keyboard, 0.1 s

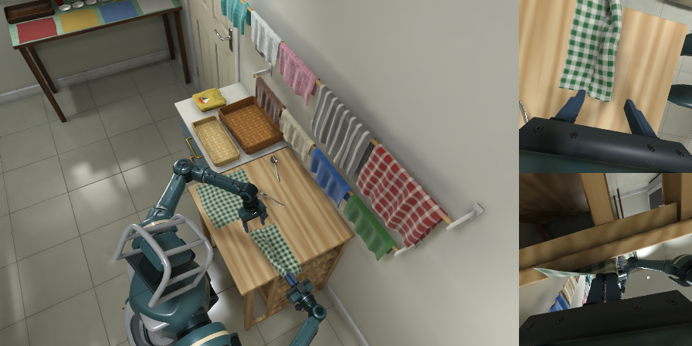R 164 1490 549, -58 0 82, -82 -5 -58, 4. L 26 1422 737, 13 96 -23, -88 1 -48, 70. Base. Camera 1510, 3 81 59, 100 -3 0

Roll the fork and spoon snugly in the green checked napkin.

R> f1 w1 k2 j3
